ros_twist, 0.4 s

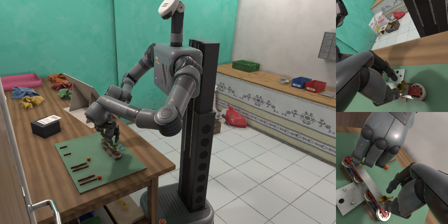R 440 -15 873, 0 -1 -100, 80 60 0, 6, tips 16 30 123, 25 62 125, 6 44 73, -13 40 65. L 415 93 875, 0 1 -100, 62 78 1, 6, tips 16 -31 123, 25 -63 125, 6 -44 74, -13 -41 67. Base. Camera 569 1180 1511, -35 -85 -40, -93 37 3

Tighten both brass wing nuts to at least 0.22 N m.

right_twist: {linear: {x: 0.001, y: 0.007, z: 0.018}, angular: {x: -0.02, y: 0.02, z: 1.93}}
right_gripper: {position: 0.007}
right_thumb: {thumb_x: 0.000, thumb_y: 0.000, thumb_z: 0.000}
right_index: {index_x: 0.000, index_y: 0.000, index_z: 0.000}
right_middle: {middle_x: 0.000, middle_y: 0.000, middle_z: 0.000}
right_ring: {ring_x: 0.000, ring_y: 0.000, ring_z: 0.000}
left_twist: {linear: {x: 0.002, y: 0.010, z: 0.020}, angular: {x: 0.00, y: 0.00, z: 2.04}}
left_gripper: {position: 0.007}
left_thumb: {thumb_x: 0.000, thumb_y: 0.000, thumb_z: 0.000}
left_index: {index_x: 0.000, index_y: 0.000, index_z: 0.000}
left_middle: {middle_x: 0.000, middle_y: 0.000, middle_z: 0.000}
left_ring: {ring_x: 0.000, ring_y: 0.000, ring_z: 0.000}
cmd_vel: {linear: {x: 0.000, y: 0.000}, angular: {z: 0.000}}
